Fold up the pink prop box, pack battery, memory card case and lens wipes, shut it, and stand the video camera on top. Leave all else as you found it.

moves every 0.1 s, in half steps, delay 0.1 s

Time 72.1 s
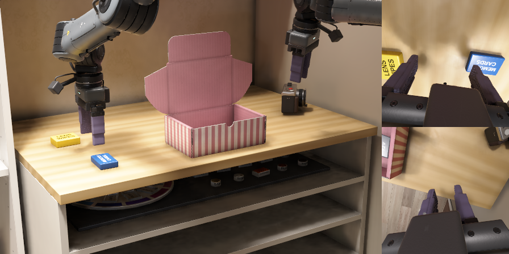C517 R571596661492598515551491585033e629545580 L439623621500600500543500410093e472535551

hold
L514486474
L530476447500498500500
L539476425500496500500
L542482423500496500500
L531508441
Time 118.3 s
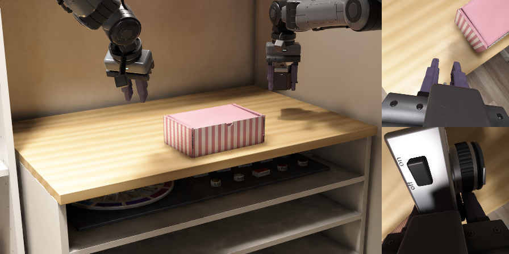C517 R563611692500600501600500496053e602545611 L469592601508584554597506476024e430496505

R450482425502474500500
R448486422500472500500
R448488426502472500500
R445494428502474500500
R445498428500474500500
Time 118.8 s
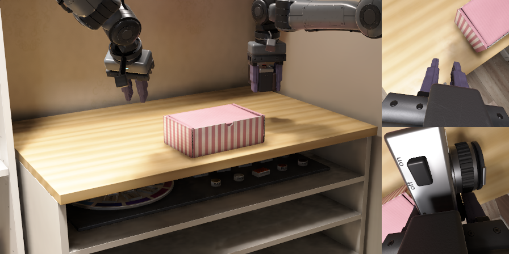C517 R549607671499600502598500522053e607547600 L469592601508584554597506476024e430496505

R443500427500474500500
R443502427502474502500
R443504427502474502500
R441504427502476500500
R441502429502484500500
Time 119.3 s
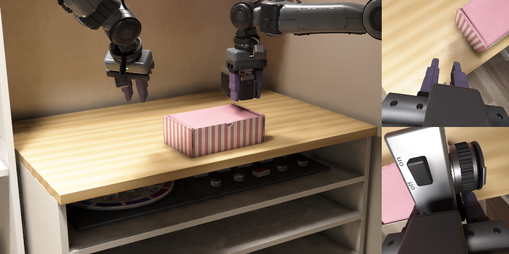C517 R534607650499600503589500546053e609547597 L469592601508584554597506476024e430496505

R445502432
R453502439
R464500454
R480498478
R493498493
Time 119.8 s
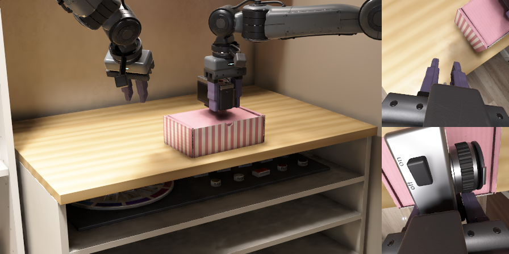C517 R520608633499600503586500552053e605547599 L469592601508584554597506476024e430496505

R500498500
hold
hold
hold
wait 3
R500510500
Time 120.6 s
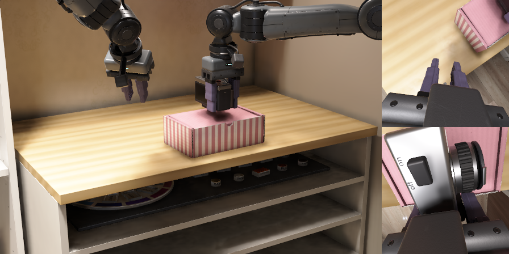C517 R519608632498600503586500552053e605547599 L469592601508584554597506476024e430496505

R500522500
R500524500
R500516500
R500510502
R498508502500500500519
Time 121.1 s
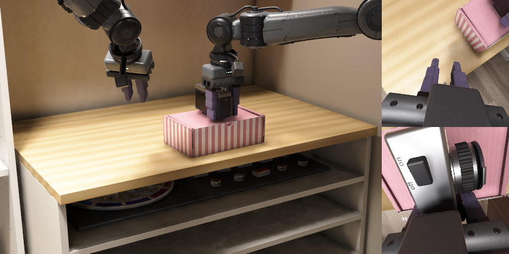C517 R519613632498600503586500552053e604547599 L469592601508584554597506476024e430496505

hold
R500502500
hold
hold
hold
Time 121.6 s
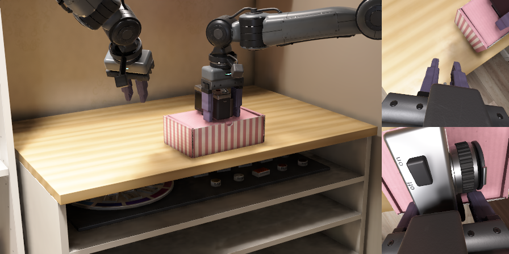C517 R519614632498600503586500552072e604547599 L469592601508584554597506476024e430496505

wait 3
R500468498
R502434498
R502410498
R509402498500498500500
R536414503502494500500e526502485
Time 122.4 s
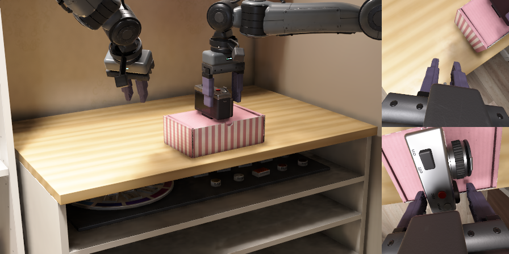C517 R519602632498600503586500552072e606547599 L469592601508584554597506476024e430496505

R567434512502490500500e546500475
R590454518502486498500e562498468 L502500500
R598468520504484499500e569494461
R602476521504484499500e571492453
R602478521504486501500
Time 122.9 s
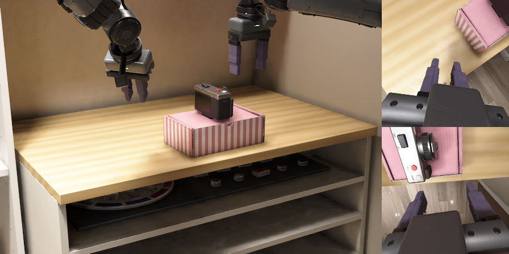C517 R538584635497600505580499560072e619546592 L469592601508584554597506476024e431496505

R602476521504486501500
R598478520504486499500
R582482517504488499500
R563486513504490499500
R535492507
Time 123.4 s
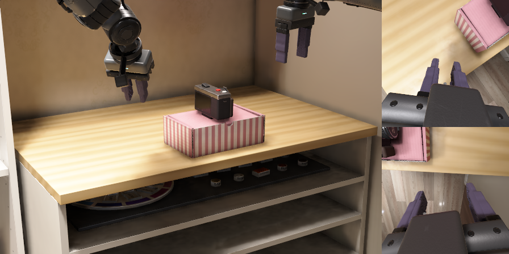C517 R565578640495600508571497570072e631542575 L469592601508584554597506476024e430496505

hold
hold
hold
R500500500
hold
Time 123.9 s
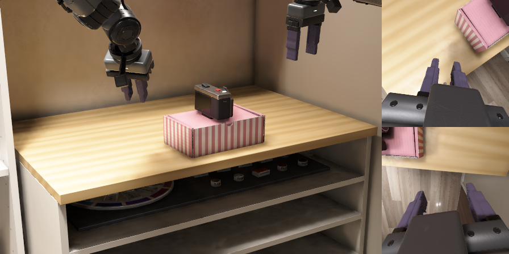C517 R569577641496599510569496572072e633540572 L469592601508584554597506476024e430496505

hold
hold
hold
hold
hold
